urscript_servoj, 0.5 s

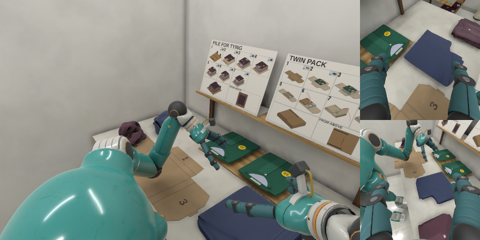R joints 77 55 -10 116 118 -80 72, 378 -47 391, -9 86 -50, 99 13 4, 126, tips 0 -75 146, 12 74 147, -12 74 147. L joints 34 39 38 136 -107 111 -92, 426 319 227, 63 -40 -66, -54 -84 -1, 126, tips 0 75 145, 12 -74 147, -12 -74 147. Torso joints 440. Base. Camera 143 -368 757, 16 87 -47, 98 -19 -1
servoj([1.3442, 0.9528, -0.1792, 2.0298, 2.0643, -1.3984, 1.2574]) # right
rq_move(0) # right
set_thumb([0.000, -0.075, 0.146]) # right
set_index([0.012, 0.074, 0.147]) # right
set_middle([-0.012, 0.074, 0.147]) # right
servoj([0.5886, 0.6893, 0.6695, 2.3674, -1.8700, 1.9390, -1.6001]) # left
rq_move(0) # left
set_thumb([0.000, 0.075, 0.145]) # left
set_index([0.012, -0.074, 0.147]) # left
set_middle([-0.012, -0.074, 0.147]) # left
set_torso([0.440])
set_base([0.000, 0.000, 0.0000])

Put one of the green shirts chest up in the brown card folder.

servoj([1.3480, 0.9516, -0.1817, 2.0313, 2.0624, -1.3971, 1.2611]) # right
servoj([0.5865, 0.6913, 0.6722, 2.3659, -1.8670, 1.9381, -1.6010]) # left
set_base([-0.003, 0.013, 0.0218])
